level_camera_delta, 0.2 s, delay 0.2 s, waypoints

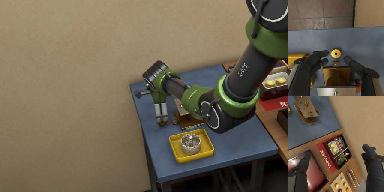R 402 654 1007, -27 75 61, 18 -58 79, 126, tips 0 -75 146, 12 74 147, -12 74 147. L -40 914 1007, 0 100 -2, -7 2 100, 37, tips 0 28 145, 12 -26 146, -12 -26 146. Base. Camera 965, -7 63 77, 99 11 0

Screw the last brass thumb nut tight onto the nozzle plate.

R500500500499500500500 L502518501500500500499t500500500i500500500m500500500 B500500500
